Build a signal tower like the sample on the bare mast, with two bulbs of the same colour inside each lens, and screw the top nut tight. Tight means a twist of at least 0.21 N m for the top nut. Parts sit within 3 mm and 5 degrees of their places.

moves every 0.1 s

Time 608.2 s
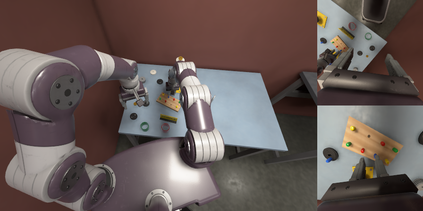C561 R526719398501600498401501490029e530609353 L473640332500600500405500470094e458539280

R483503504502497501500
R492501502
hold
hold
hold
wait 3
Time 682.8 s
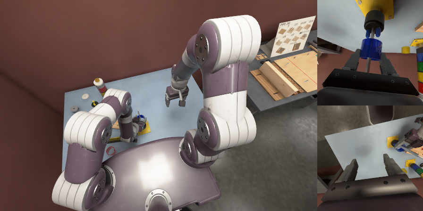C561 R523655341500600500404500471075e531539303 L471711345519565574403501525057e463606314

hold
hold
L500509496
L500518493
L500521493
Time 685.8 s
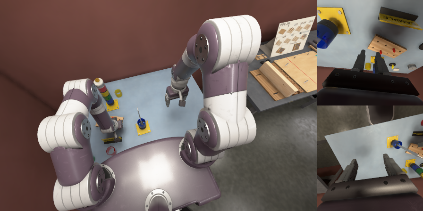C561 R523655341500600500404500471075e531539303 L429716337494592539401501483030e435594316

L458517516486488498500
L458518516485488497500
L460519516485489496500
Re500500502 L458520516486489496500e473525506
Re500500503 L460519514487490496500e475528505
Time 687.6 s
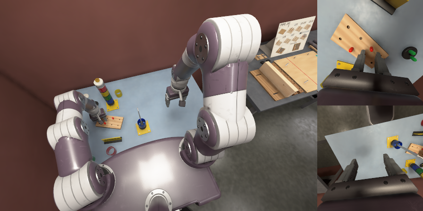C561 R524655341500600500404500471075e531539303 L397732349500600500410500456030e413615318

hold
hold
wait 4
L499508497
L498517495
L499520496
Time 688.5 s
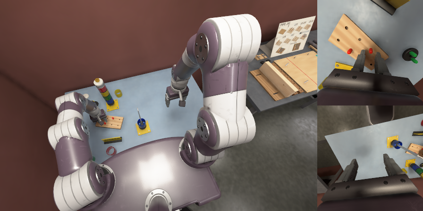C561 R524655341500600500404500471075e531539303 L396736348500600500410500456030e412618317

L500518498
L500514499
L500509499
L500504500
L501501499
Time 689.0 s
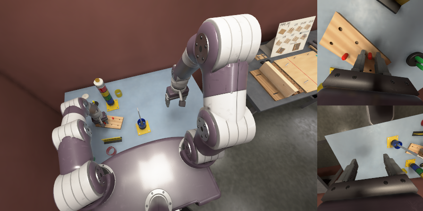C561 R524655341500600500404500471075e531539303 L396743348500600500410500456030e413626316

hold
L500499499500500500470
hold
hold
hold
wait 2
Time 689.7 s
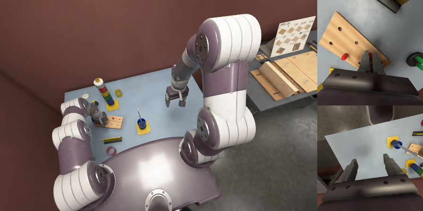C561 R524655341500600500404500471075e531539303 L396743348500600500410500456012e413626316

L500490499501499500500
L498481497501497500500
L490477489500493500500
L481479478499490500500
L472482469499487500500
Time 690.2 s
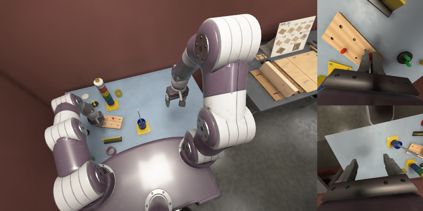C561 R523655341500600500404500471075e531539303 L391735344500600501414500448012e408616315

L467486462499486500500
L464490460499486500500
L464495458499486500500
L464499457500486500500
L465502457500486500500
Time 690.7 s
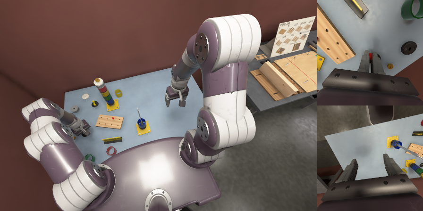C561 R524655341500600500404500471075e531539303 L373731323501600501430501428012e393609303

L466505457499487501500
L467508457499487501500
L470510460499488501500
L474510465500489501500
L482508474500492501500
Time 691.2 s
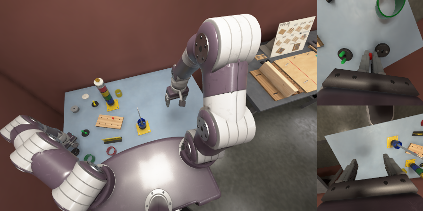C561 R524655341500600500404500471075e532539304 L357735303500600501448501415012e381614289

L489505483500495500500
L496502491499497500500
L499500497
hold
hold
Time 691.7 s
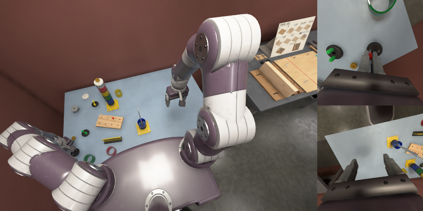C561 R524655341500600500404500471075e531539304 L354737298500600500453500412012e379616285

hold
L501506499
L500512499
L500512499
L500508500
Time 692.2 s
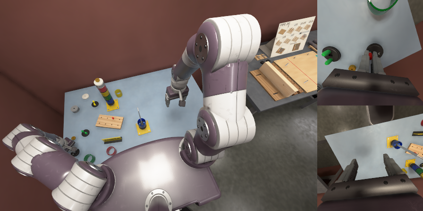C561 R524655341500600500404500471075e532539303 L353741298500600500453500412012e379620285

L501507500
L502508499
hold
L501501499
hold
hold
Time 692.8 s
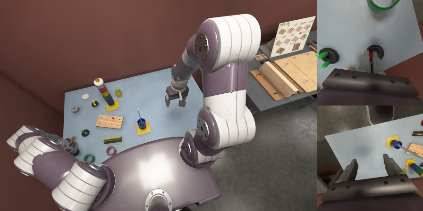C561 R524655341500600500404500471075e531539304 L353744298500600500453500412012e380624285

L501500500500500500510
hold
hold
hold
L501492499
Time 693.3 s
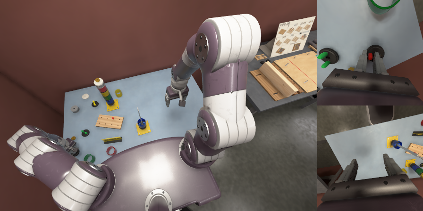C561 R524655341500600500404500471075e532539303 L354744298500600500453500412022e380624285

L501482499
L504475504500503500500
L509474511500507500500
L517476520500511500509
L526479530500513500500
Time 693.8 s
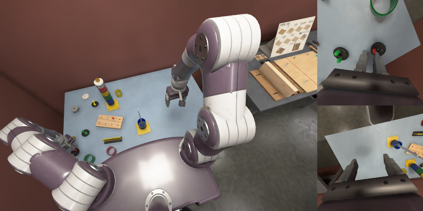C561 R524655341500600500404500471075e532539304 L357733303500600500445500417029e381612289

L532482536500514499500
L535486538500514499500
L536490538500513500500
L537494538500513500500
L538497538500513499500
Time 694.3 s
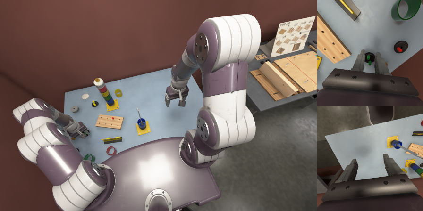C561 R524655341500600500404500471075e531539303 L375727322499600499426499433031e394605304

L538499538500513499500
L538501538500512499500
L538503538501512500500
L539505537501513500500
L539506537501513500500
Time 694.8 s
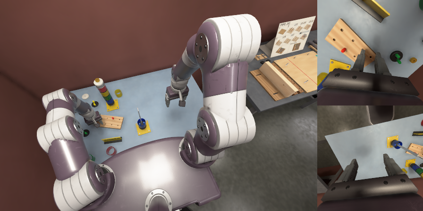C561 R524655341500600500404500471075e531539303 L394728342499600499413499452031e410609316

L536507536501512499500
L532508532501511499500
L526507526501509500500
L518504517501506500500
L510502510
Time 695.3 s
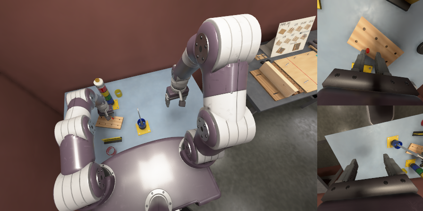C561 R524655341500600500404500471075e531539303 L409732358499600499405499468031e422617321

L504501503501501499500
hold
hold
hold
hold
hold
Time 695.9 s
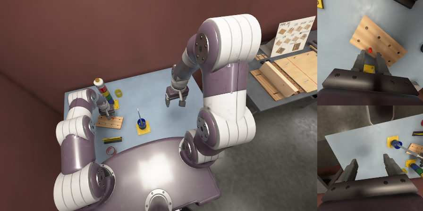C561 R524655341500600500404500471075e531539303 L410732359500600500405500468031e423617322

L500508500
L499517500
L499520499
L499517500
L500513500
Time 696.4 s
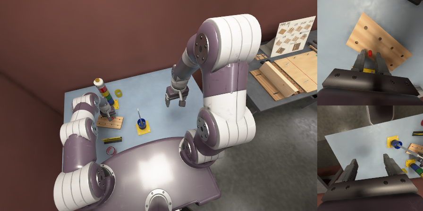C561 R524655341500600500404500471075e531539303 L410740359500600500405500468031e423626320

L500509499
hold
L501501499
hold
L500500499500500500470
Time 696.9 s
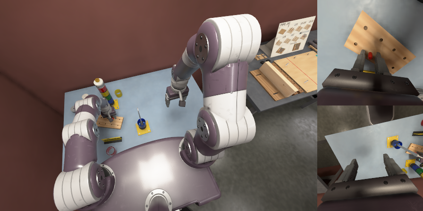C561 R524655341500600500404500471075e531539303 L410743359500600500405500468031e423629320

hold
hold
hold
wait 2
L499490498500501500500
L497482495500502500500
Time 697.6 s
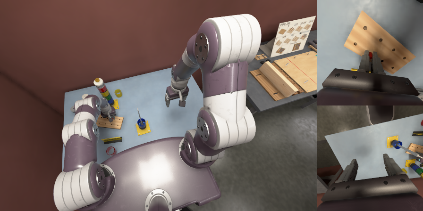C561 R524655341500600500404500471075e531539303 L409741359500600500405500469012e423628320

L489480485500505500500
L479482473500508500500
L472482464500509500500
L469483458499509500500
L468486454499508500500
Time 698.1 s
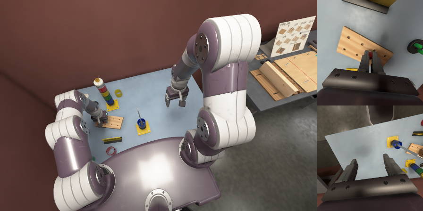C561 R524655341500600500404500471075e531539303 L398732345500600501402501482012e413612317

L468488453499507501500
L469490452499507501500
L470493452499506500500
L469496451499505500500
L469498451499504501500
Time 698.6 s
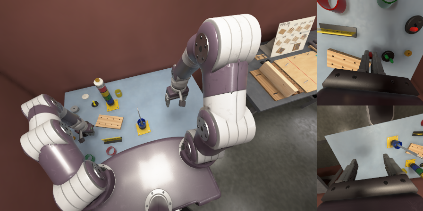C561 R524655341500600500404500471075e531539303 L382728320500600501400501493012e396604304

L469501452500503501500
L468505453500502500500e468504469
L465509456499502500500
L462513460499503501500
L459515470500504501500
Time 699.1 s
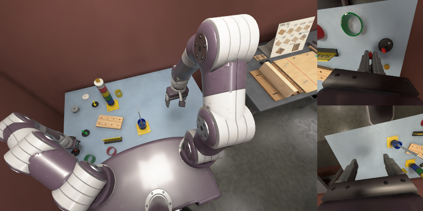C561 R524656341500600500404500471075e531539304 L364732297501600501400501498012e381608288

L460514480500504501500
L468511489499504501500
L479506495499503501500
L490502499
hold
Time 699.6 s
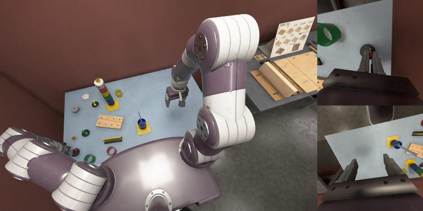C561 R524656341500600500404500471075e532539304 L350737292500600500400500504012e377617280

hold
hold
L501499499
hold
hold
Re501504494 L502505499
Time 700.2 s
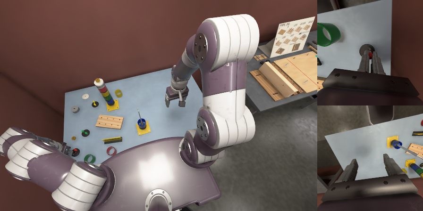C561 R524655341500600500404500471075e531539304 L349737292500600500400500504012e377617280

L503511498
L503512498
L501508499
L501508500
L501508500
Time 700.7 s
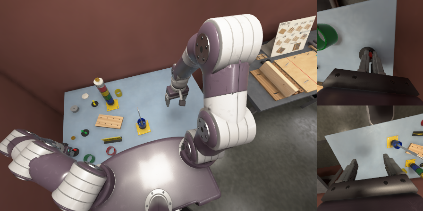C561 R524654341500600500404500471075e532539303 L350742291501600500400501504012e377621280

L501505500
hold
hold
hold
L501500499500500500510
hold
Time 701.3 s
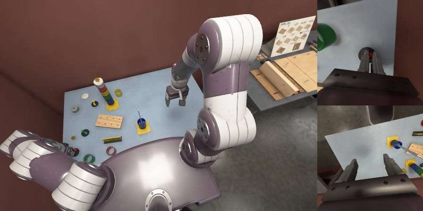C561 R524654341500600500404500471075e532539303 L350743292500600500400500504022e377623280

hold
hold
L501496499
L501487500
L501477500501498500500
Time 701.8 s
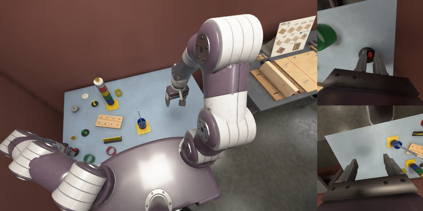C561 R524654341500600500404500471075e532539303 L350741291500600500400500504022e377621280

L500471503503493500500
L500470507504488500500
L500472511504484500500
L501475514505481500500
L500479516505481501500
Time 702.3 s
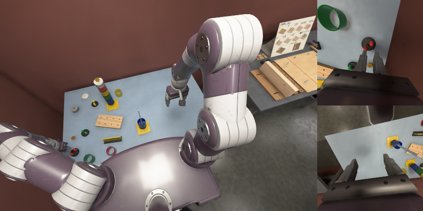C561 R524654341500600500404500471075e532539303 L350727296498600507402500481022e377606281

L500482517505481501500
L500485518505481501500
L500488517505481502540
L500489517505481503540
L500491517505482503540
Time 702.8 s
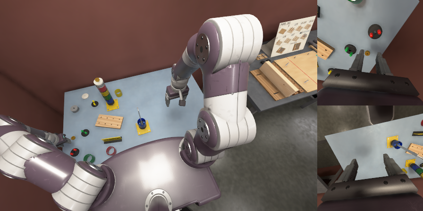C561 R524654341500600500404500471075e532539303 L349720305491599514415500448052e380600285

L500493517505482503530
L500494517505482504500
L501496516505481505500
L501497516505481505500
L501498515504482505500
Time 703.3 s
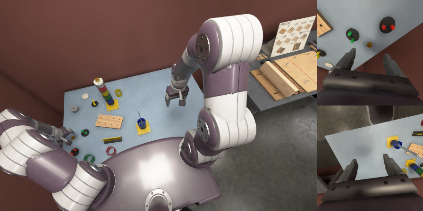C561 R524654341500600500404500471075e532539303 L349718314478596517438500422082e386599289

L501499514504482506500
L502501513504482507500
L502501513504482507500
L503503512503482507500
L503504511502483508500
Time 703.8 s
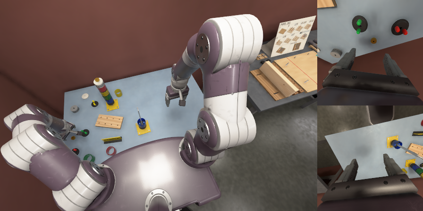C561 R524654341500600500404500471075e532539303 L349719322462592513468500405082e393603296

L504506510502483508500
L504506509502482508500
L505507508501482509500
L507509508500483509500
L508511507500483510500
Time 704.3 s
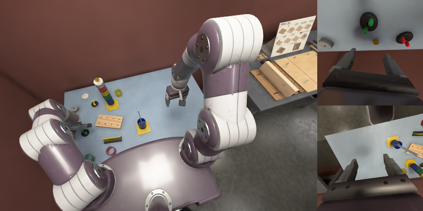C561 R524654341500600500404500471075e532539302 L351723327447585500500500400082e401611305

L509512506499483510500
L511514505499484510500
L513515504498485509500
L511512502498489507500
L509508501499493505500
